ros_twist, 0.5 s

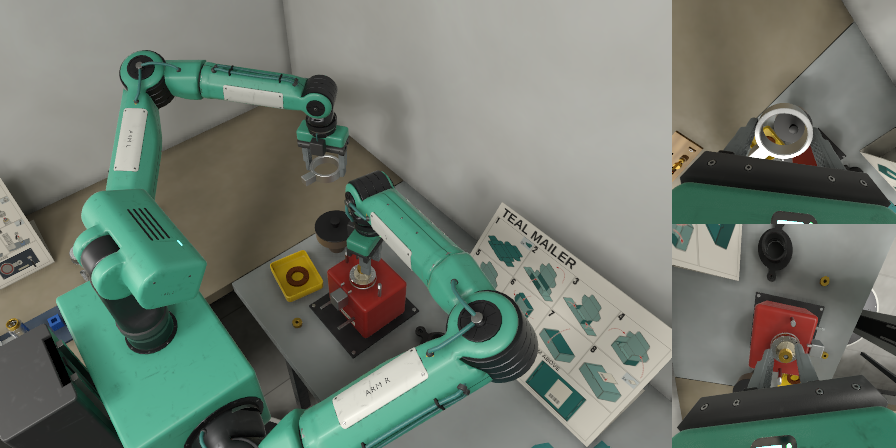R 494 5 205, 0 -1 -100, -93 -38 0, 31. L 578 283 225, 1 0 -100, 58 -82 0, 75. Base. Camera 62 -536 1142, 36 55 -76, 80 -59 -5

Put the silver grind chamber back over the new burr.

right_twist: {linear: {x: 0.044, y: -0.134, z: -0.033}, angular: {x: 0.01, y: 0.00, z: 0.69}}
right_gripper: {position: 0.070}
left_twist: {linear: {x: -0.075, y: -0.216, z: 0.002}, angular: {x: 0.00, y: 0.00, z: 0.00}}
left_gripper: {position: 0.065}
cmd_vel: {linear: {x: 0.000, y: 0.000}, angular: {z: 0.000}}
